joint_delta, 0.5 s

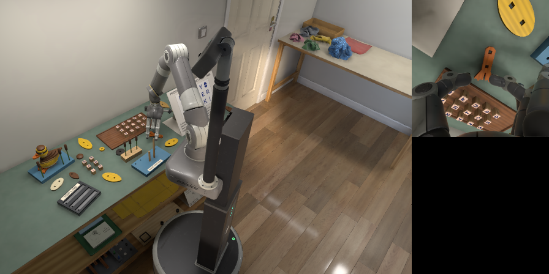R joints 39 46 6 106 -15 34 -148, 492 -292 879, -1 2 -100, -33 94 2, 32, tips 0 -29 158, 30 122 159, 0 27 160, -30 91 178. Torso joints 855. Base. Camera -349 1008 2202, 26 -70 -67, -90 -42 8

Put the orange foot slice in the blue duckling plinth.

R424476433513597502756499t500500500i500504496m500500500r500500500 B500500500
